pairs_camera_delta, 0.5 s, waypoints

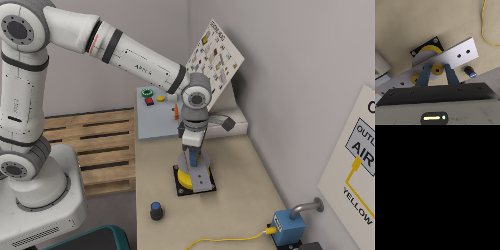R 23 93 770, 1 78 63, -24 61 -75, 37. Camera 673, -2 -78 -63

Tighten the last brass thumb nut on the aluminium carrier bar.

position x=+0 y=-1 z=+0 rotation rx=-0.1 ry=-1.9 rz=-1.5 grip=-37
